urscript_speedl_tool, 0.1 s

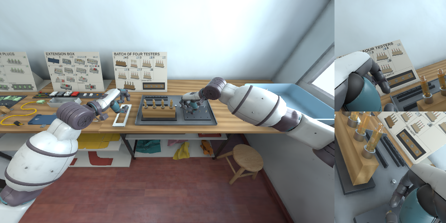R 131 514 521, -1 100 0, -64 -1 77, 4, tips 24 41 133, 26 76 136, 9 55 93. L -218 411 471, 40 80 45, -7 51 -85, 10, tips 24 -36 133, 26 -80 135, 9 -54 92. Base. Head 0 45. Camera 545, 0 71 71, 100 0 0

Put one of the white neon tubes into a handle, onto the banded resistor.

speedl(in_tool([0.000, 0.000, 0.000, 0.00, 0.00, 0.00]), a=5) # right
rq_move(255) # right
set_thumb([0.001, 0.024, 0.000]) # right
set_index([0.005, -0.030, 0.000]) # right
set_middle([0.000, 0.000, 0.000]) # right
speedl(in_tool([0.000, 0.000, 0.000, 0.00, 0.00, 0.00]), a=5) # left
rq_move(233) # left
set_thumb([0.000, 0.000, 0.000]) # left
set_index([0.000, 0.000, 0.000]) # left
set_middle([0.000, 0.000, 0.000]) # left
set_base([0.000, 0.000, 0.00])
set_head([0.00, 0.00])
